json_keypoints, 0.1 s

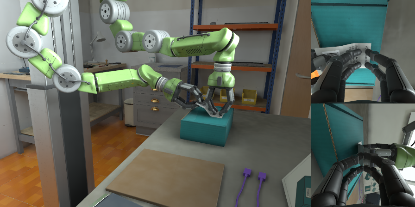R 555 30 965, 94 -4 -34, 34 -1 94, 0, tips 19 -5 146, 18 7 146, -18 6 146, -18 -5 145. L 633 26 940, 0 0 -100, 100 -4 0, 7, tips 19 12 147, 18 -12 147, -18 -12 147, -18 12 146. Base. Camera 714 -809 1189, -36 89 -27, 93 38 1
{"right": {"points": [442.6, 34.5, 1005.8, 551.9, 30.1, 955.4, 558.7, 29.9, 974.2], "thumb": [18.9, -4.7, 145.9], "index": [18.4, 6.6, 146.0], "middle": [-18.4, 6.0, 145.8], "ring": [-18.4, -5.3, 145.4]}, "left": {"points": [633.0, 26.5, 1060.5, 646.3, 25.6, 940.4, 619.0, 26.8, 940.5], "thumb": [18.7, 11.7, 146.7], "index": [18.4, -11.6, 146.6], "middle": [-18.4, -11.6, 146.6], "ring": [-18.4, 11.8, 146.5]}, "base": [0.0, 0.0, 0.000]}

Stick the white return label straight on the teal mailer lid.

{"right": {"points": [441.7, 35.2, 1006.3, 551.1, 30.9, 956.0, 557.9, 30.6, 974.8], "thumb": [18.8, 4.8, 141.4], "index": [18.4, -8.6, 138.7], "middle": [-18.4, -8.8, 138.0], "ring": [-18.4, 6.8, 139.4]}, "left": {"points": [632.4, 27.9, 1050.4, 646.4, 26.8, 930.5, 618.9, 27.9, 930.4], "thumb": [18.7, 12.4, 147.0], "index": [18.4, -11.9, 146.7], "middle": [-18.4, -11.9, 146.7], "ring": [-18.4, 12.1, 146.6]}, "base": [-0.1, 0.0, 0.000]}
